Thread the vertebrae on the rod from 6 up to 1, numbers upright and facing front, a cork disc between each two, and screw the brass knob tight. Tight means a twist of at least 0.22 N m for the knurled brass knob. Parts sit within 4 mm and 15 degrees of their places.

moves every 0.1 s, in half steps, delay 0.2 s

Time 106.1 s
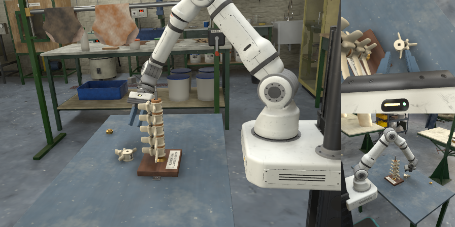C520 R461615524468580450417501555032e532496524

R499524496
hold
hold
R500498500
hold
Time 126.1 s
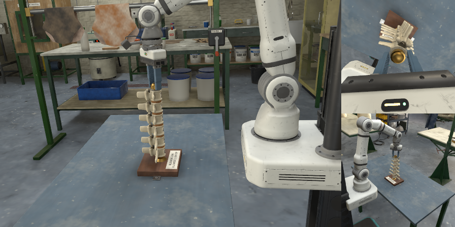C520 R486569501500600500453500588040e573474495

R500500500500378500500
R500500500498378500500
R500500500498378498500
R500500500500378500500
R500500500500378500500
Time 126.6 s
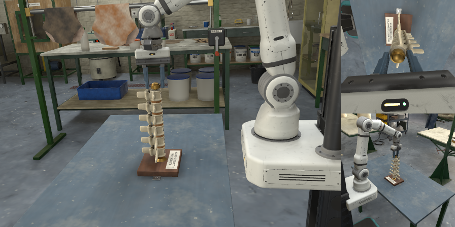C520 R486569501500600500401500487040e573474495

R502500500500378500500
R500500500500378500500
R500500500500378500500
R500498500500378500500
R500500500500378500500
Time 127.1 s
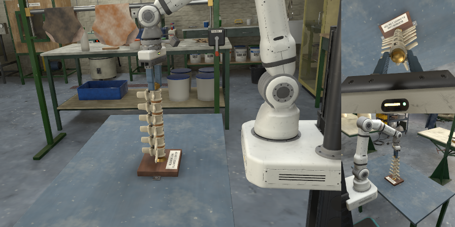C520 R486569501500600500467500405040e572474495

R500500500498378500500
R500500500500376500500
R500500500500378500500
R500500500500378500500
R500500500500378500500
